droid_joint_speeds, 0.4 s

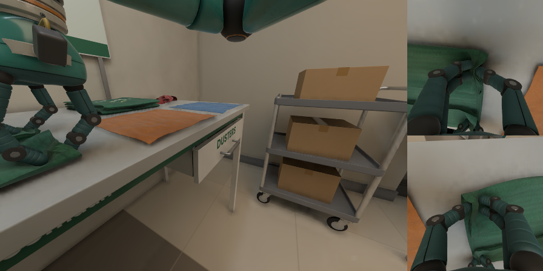R joints 114 43 -71 110 94 -84 -23, 419 23 818, -6 14 -99, -41 90 15, 13, tips 0 -15 144, 12 15 146, -12 15 146. L joints 123 44 -87 72 -82 91 -11, 597 105 819, -6 13 -99, 42 -90 -14, 4, tips 0 10 142, 12 -12 145, -12 -11 144. Torso joints 339. Base. Head -34 20. Camera 166 -52 900, 78 -53 -34, -56 -83 0

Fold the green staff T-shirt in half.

[-0.05, 0.02, 0.04, 0.01, 0.01, 0.06, -0.02, 0.99, 0.000, 0.028, -0.010, 0.000, -0.024, -0.007, 0.000, -0.023, -0.007, 0.02, -0.05, -0.03, -0.06, 0.00, 0.09, -0.02, 1.00, 0.000, -0.009, -0.002, 0.000, 0.009, -0.002, 0.000, 0.009, -0.002, 0.000, 0.000, 0.000, 0.000, 0.00, 0.00]
